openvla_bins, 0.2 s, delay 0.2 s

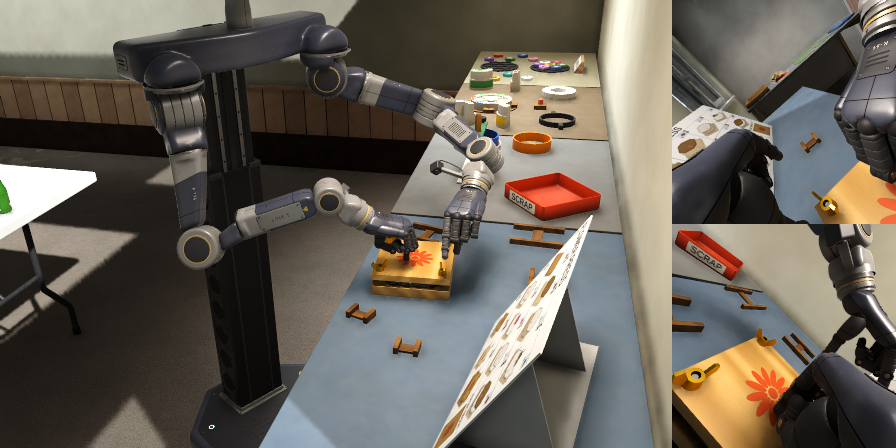R 156 75 1525, 31 85 43, 95 -30 -9, 0, tips 21 44 80, 17 52 125, 6 44 75, -10 40 66, -22 38 60. L 250 57 1427, -11 98 13, 44 -7 89, 50, tips 16 -6 125, 15 -97 126, 6 -44 74, -10 -40 67, -22 -39 60. Base. Camera 1658, -5 -90 -44

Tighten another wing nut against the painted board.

128 128 128 128 128 128 0 128 128 128 129 126 127 128 128 128 128 128 128 128 128 128 128 128 128 128 128 128 191 128 128 128 128 128 128 128 128 128 128 128 128 128 128 128 128 128 128
